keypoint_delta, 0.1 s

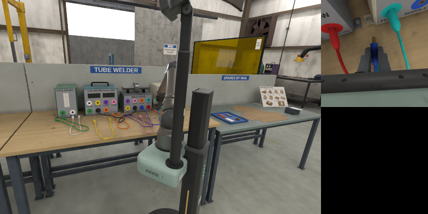R -2 484 1585, -11 82 56, 98 0 20, 13. Base. Camera 530, 1 28 96, 100 -5 0

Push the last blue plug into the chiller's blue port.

R537474510504500499479500496 B500500500
